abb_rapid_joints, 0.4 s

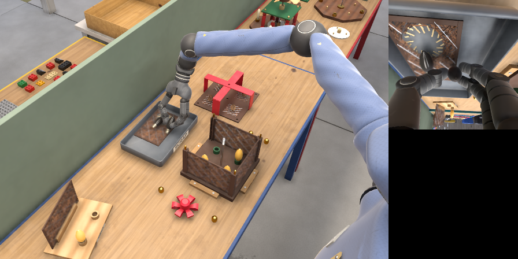R joints 100 41 -120 68 -57 45 -64, 917 -334 52, -9 52 -85, -99 -16 0, 18, tips 0 -20 176, 15 20 178, -15 19 178. Torso joints 636. Base. Camera 172 504 1161, 41 -56 -72, -79 -61 2
MoveAbsJ [99.6,40.6,-120.2,67.5,-56.5,45.3,-64.2], vmax, fine, tool0;
g_MoveTo 17.6;
Set_thumb [0.0,-20.5,176.3];
Set_index [15.2,19.9,177.9];
Set_middle [-15.2,19.4,178.4];
Set_torso [635.9];
Set_base [0.0,0.0,0.0];

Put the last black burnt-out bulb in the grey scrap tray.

MoveAbsJ [98.7,40.7,-120.3,67.1,-55.9,45.0,-64.5], vmax, fine, tool0;
g_MoveTo 3.5;
Set_thumb [0.0,-14.3,174.3];
Set_index [15.2,14.4,176.1];
Set_middle [-15.2,13.2,176.6];
Set_base [-0.1,0.0,0.0];
